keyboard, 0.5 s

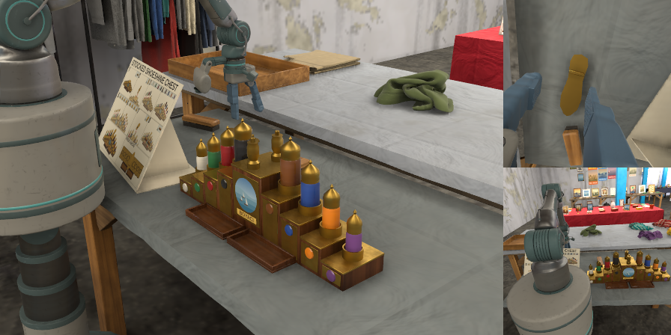R -61 525 1705, 0 100 -1, -86 -1 -51, 70. Base. Camera 1340, -1 38 92, 100 3 0

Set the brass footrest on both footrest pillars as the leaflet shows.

> a2 f30 w12 q1
